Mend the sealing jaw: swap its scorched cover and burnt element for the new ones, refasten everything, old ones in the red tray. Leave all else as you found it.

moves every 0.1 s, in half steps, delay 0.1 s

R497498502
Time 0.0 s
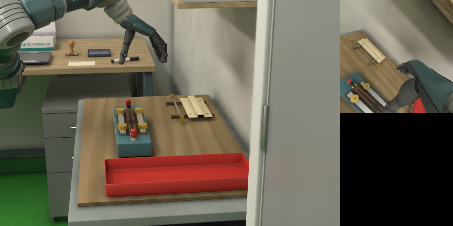C519 R479593648499600500594501533096t515488623i521606624m504606625r487607622l472604602e406553574

hold
R498500501i501500500r500489501l500498501
R498500501i502500500m501500500r500458494l502476507
Ri502500500m502500500r502437467l506446496
Rm502500500r503450448l507439468
Rl505462455
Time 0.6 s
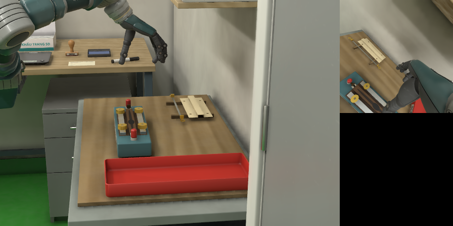C519 R480593648499600500594501533096t515488623i523605624m505606625r488562613l474576609e406553574

Rl501489465
Rl500500486
Rr500501495l501500495
Rl501501496 B500502494
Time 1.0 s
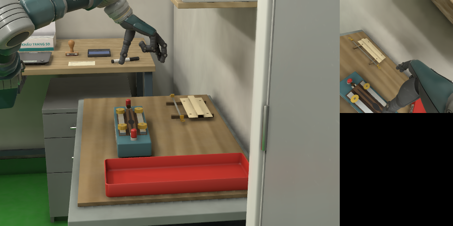C519 R479593648499600500594501533096t515488623i523606624m506606625r490540571l478538563e406553574

Rl500501497 B499505480
Rr500500499l500501499 B498510461
B497514446
B497516440
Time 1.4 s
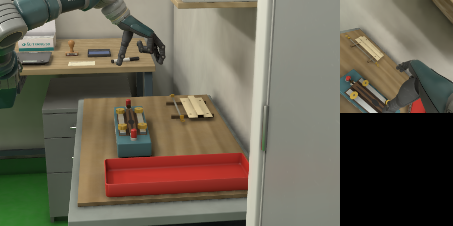C519 R477593643499600500596501528096t515488623i523606624m506606625r490541566l479539560e400552573

B497515445
B498511457
B499506476
hold
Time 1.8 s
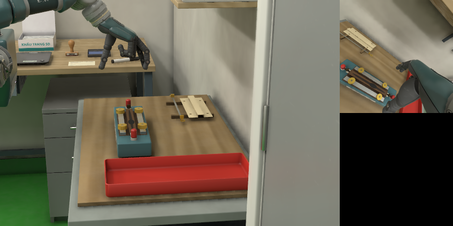C519 R467593629499600500599501512096t515488623i523606624m506606625r490541566l479539560e380553572

hold
hold
hold
hold
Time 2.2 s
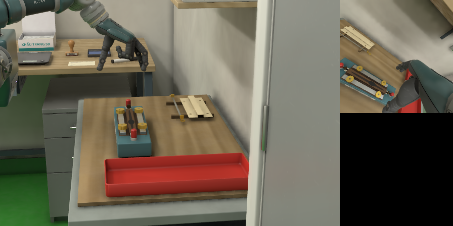C519 R467593627499600501599501511096t515488623i523606624m506606625r490541566l479539560e379553572

hold
hold
hold
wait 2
Re501498494
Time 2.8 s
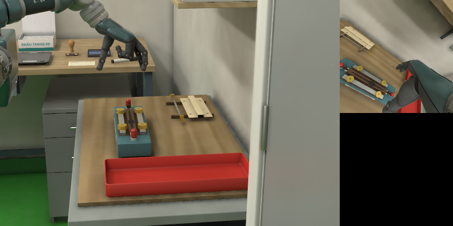C519 R467593628499600500599501511096t515488623i523606624m506606625r490541566l479539560e379553572

hold
Re500494493
R497502502e500492493
Re502488492
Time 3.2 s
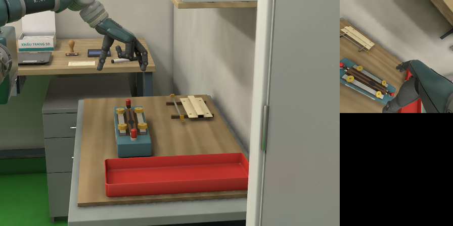C519 R467593628499600500599501511096t515488623i523606624m506606625r490541566l479539560e379551571

Re502488492
R499500503e503488491
Re503486491
R498500501e503482491
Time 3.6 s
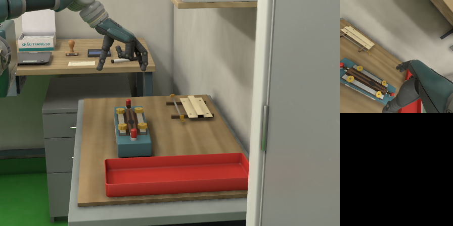C519 R467593628499600500599501511096t515488623i523606624m506606625r490541566l479539560e380548570

Re503480491
Re503480491
Re506480491
Re506478491
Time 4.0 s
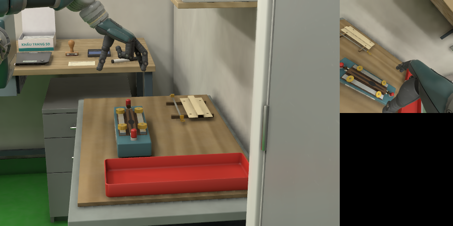C519 R467593628499600500599501511096t515488623i523606624m506606625r490541566l479539560e381543569

Re506476491
R499500503e507476493
Re507476493
Re507476493
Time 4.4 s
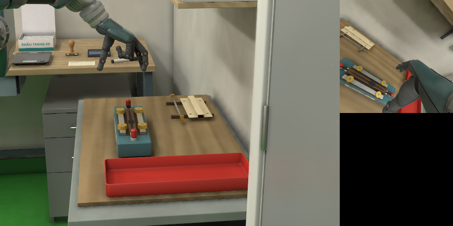C519 R467593628499600501599501511096t515488623i523606624m506606625r490541566l479539560e382537568

Re507476493
Re507476493
Re510478493
Re510476493
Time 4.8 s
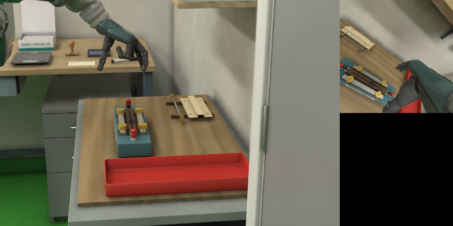C519 R467593628499600501599501511096t515488623i523606624m506606625r490541566l479539560e384530567

Re510474493
Re511474495
R498500501e511476495
Re511476495
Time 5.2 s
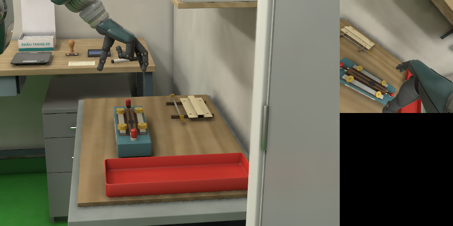C519 R467593628499600501599501511096t515488623i523606624m506606625r490541566l479539560e387524566

Re513476494
Re514476496
Re514476496
Re515476497
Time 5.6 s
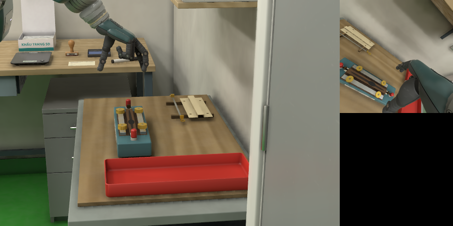C519 R467593627499600501599501511096t515488623i523606624m506606625r490541566l479539560e390518566

Re515476497
Re513480498
Re511484498
Re509488499
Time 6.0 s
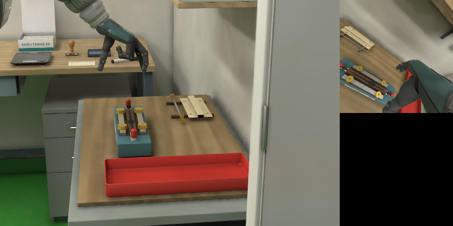C519 R467593628499600501599501511096t515488623i523606624m506606625r490541566l479539560e393512565

Re507488500
Re506490498
hold
Re504492499
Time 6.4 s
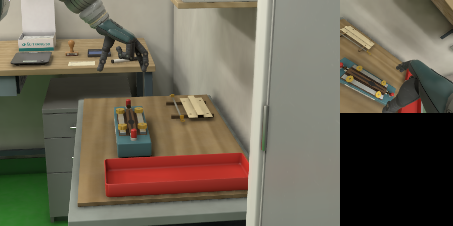C519 R467593628499600501599501511096t515488623i523606624m506606625r490541566l479539560e396509565

hold
R499496503e502494499
hold
hold
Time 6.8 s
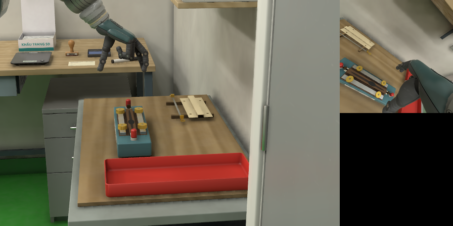C519 R467593628499600501599501511096t515488623i523606624m506606625r490541566l479539560e397507566

hold
hold
R498498497500502500500
R498500489500508500500
R497502481500514500500e486510490
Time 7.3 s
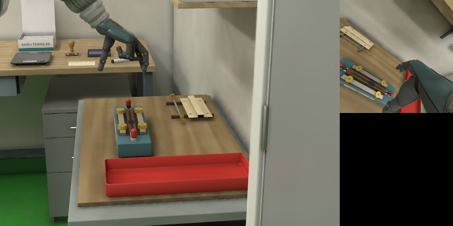C519 R467593627499600501599501510096t515488623i523606624m506606625r490541566l479539560e396507565

R496504472501518502500e481512489
R495506463501522502500e474518486
R491510458504526502500e467528483
R488512456504532502500e466534481
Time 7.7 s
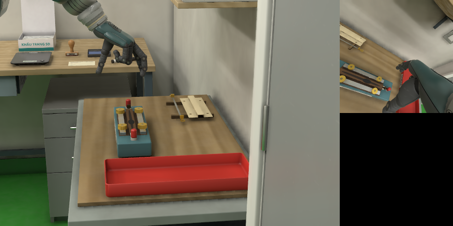C519 R466594620498600502600502496096t515488623i523606624m506606625r490541566l479539560e393510563

R486516457507534503500e465542483
R484524460508536504500e469548485
R483530466509538506500e472556487
R479536475510538508500e473562489
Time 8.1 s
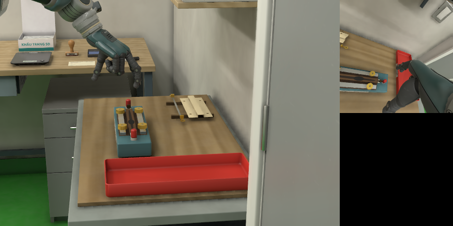C519 R463599611496600508595506471096t515488623i523606624m506606625r490541566l479539560e386518560

R480540487510538508500e482568490
R481542500511536510500e492572498
R481546515512534511500e499574503
R485546531512532511500e511578510
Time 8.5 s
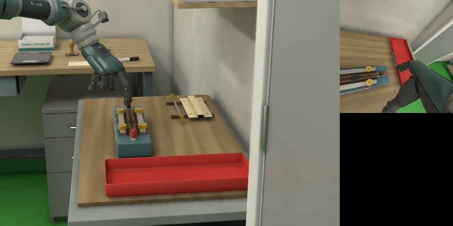C519 R459607609494598518583515447096t515488623i523606624m506606625r490541566l479539560e382533558

R489542545509526511500e525574517
R491540559508522512500e536570522
R494534568508518512500e545564528
R499526575504514509500e555556533
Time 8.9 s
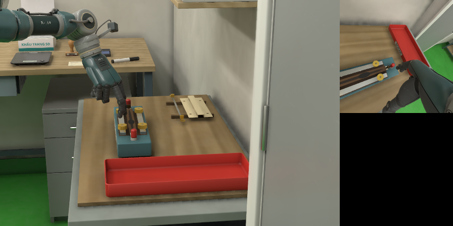C519 R457616619490596527570526434096t515488623i523606624m506606625r490541566l479539560e387550562

R501518578500510507500e563548538
R504508579497508507500e569538543
R505502578493504504500e573528546
R508494574491502501500e574516547
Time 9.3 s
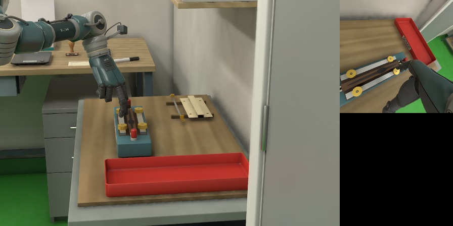C519 R458620635487595528564530429096t515488623i523606624m506606625r490541566l479539560e400561570

R508488567487500499500e572506548
R508482559485500495500e568500549
R508478552484498494500e564492547
R508476545486498493500e559482543
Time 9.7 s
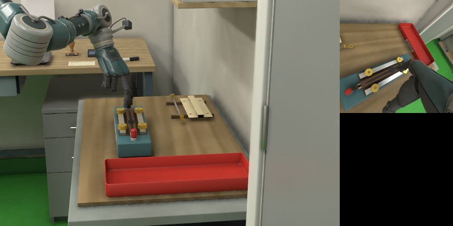C519 R460617648488598518564521426096t515488623i523606624m506606625r490541566l479539560e416564580

R510474537485498491500e552480540
R510476529485498491500e546478537
R509478525486498490500e538480532
R508478519487500492500e531480525
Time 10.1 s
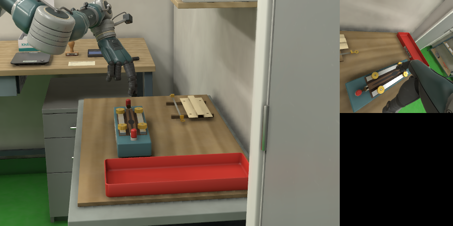C519 R463612655494600507566509426096t515488623i523606624m506606625r490541566l479539560e428560590

R504482514490500492500e523484521
R502486511494498494500e514488515
R500492507495498496500e508494509
Re504496502
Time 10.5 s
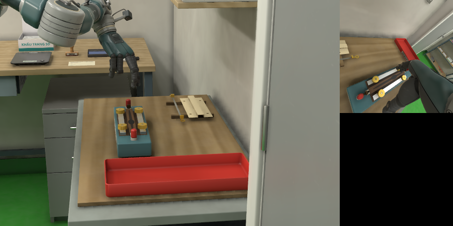C519 R465609657500600501567501426096t515488623i523606624m506606625r490541566l479539560e433557594

hold
hold
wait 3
R496498505
hold
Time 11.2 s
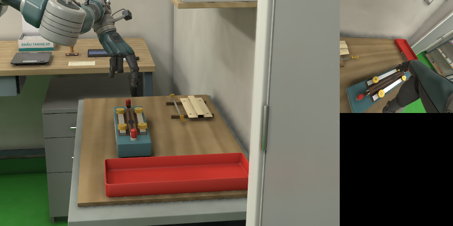C519 R465609657500600500567500426096t515488623i523606624m506606625r490541566l479539560e434556595

hold
hold
R498496501
R498492501e504482495
R497490502e507476496
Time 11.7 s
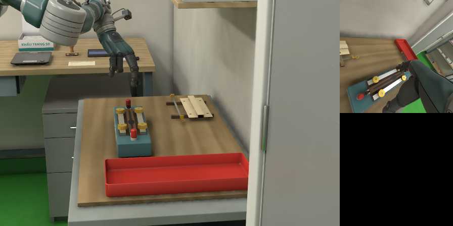C519 R465609657500600500567500426096t515488623i523606624m506606625r490541566l479539560e434556595

R497492502500498500500t500503501i500494501m500497500e504480495
R494504502500496500500t500508501i500489501m500492500e501486494
R494512502500496500500t500512501i501486501m500488500e500488493
R495520503500494500500t500512500i501488500m500488500e501492497
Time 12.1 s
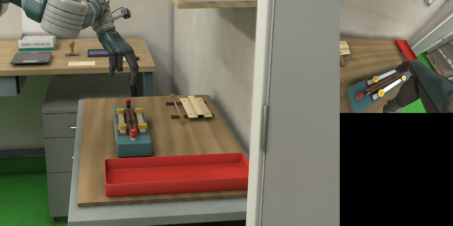C519 R464608657500600500569500427090t515493624i523596626m506601625r490541566l479539560e435552595

R495522503500494500500t500511500i500489500m500488500e501492497
R495526503500494500500t500512500i500489500m500488500
R494528502500494500500t500514500i500488500m500488500
R492530503500492500500t500512500i500488500m500488500
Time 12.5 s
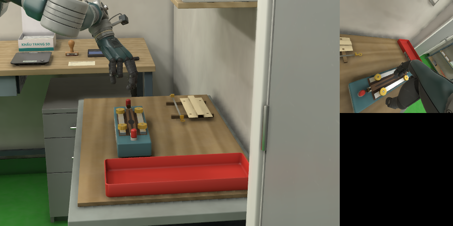C519 R464614658500600500572500430060t515509624i524582626m506585625r490541566l479539560e435551595

R494530502500492500500t500511500i500495500m500488500
R494528502500492500500t500503500i500496500m500495500
R494526502500494500500t500502500m500496500
R495522503499494498500t500499500i500499500m500499500
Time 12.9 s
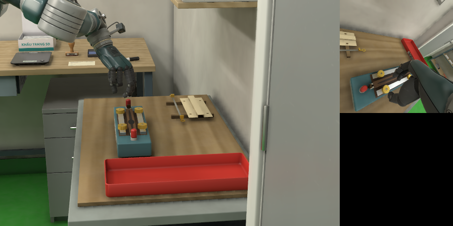C519 R463620658499600500575501434039t515519624i524573626m506573625r490541566l479539560e434554594

R495522503499494498500t500510499i499494499m500494499r500500499l500500499
R495518503t500502500i500499500m500499500r500499500l500500499
R494516502500498500500t500508499i500496499m500496499r500500499
R497512502500498500500t500498500i500502500m500502500r500500501l500500501
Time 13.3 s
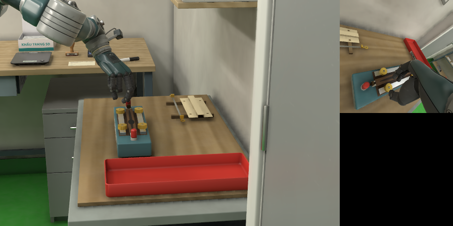C519 R462624658500600500577500437031t515524624i523569625m506570625r490540566l479539559e433556594

R497512502500498500500i500502500
R497512502
R497512502
R498510501r500500499
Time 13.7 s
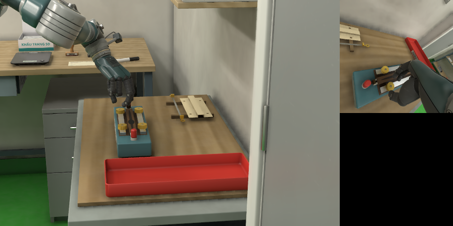C519 R462627658500600500578500438033t515523624i524571625m506571625r490540567l479539560e433557595

R498506501
R498502501
hold
hold
R497508502500498500500e502496499
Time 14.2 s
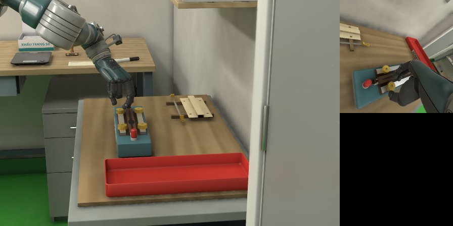C519 R462629658500600500578500438034t515523624i524571625m506571625r490540566l479539560e433558595

R497516502
R498518501
R498516501
R498510501
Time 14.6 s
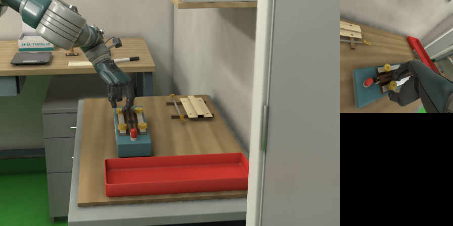C519 R462631658500600500579500438034t515523624i524571625m506571625r490540566l479539560e433558595

hold
hold
Rt500502500i500498500m500498500
Rt500504500i500496500m500496500
Ri500496500m500496500
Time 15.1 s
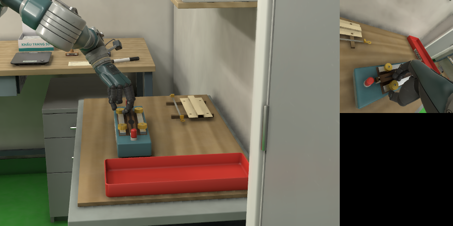C519 R462633658500600500579500438032t515524624i524570625m506570625r490540566l479539560e433559595

Rt500504500i500496500m500496500
Rt500503500i500496500m500496500
Rt500503500i500496500m500496500
Rt500501500i500496500m500496500
